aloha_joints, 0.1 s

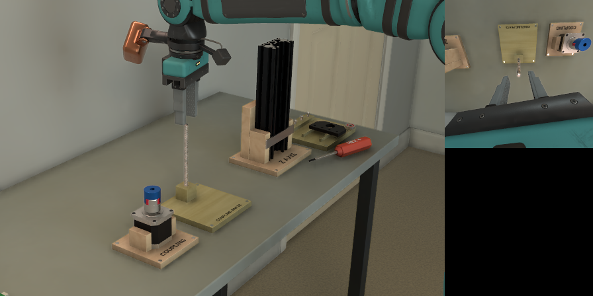R joints -21 4 96 0 80 -15, 657 225 957, 0 0 -100, -59 81 0, 40. Camera -540 871 1476, 78 -48 -40, -51 -86 2
[-0.360, 0.070, 1.668, 0.002, 1.401, -0.269, 0.36]

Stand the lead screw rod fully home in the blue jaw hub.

[-0.358, 0.071, 1.686, 0.001, 1.382, -0.271, 0.36]
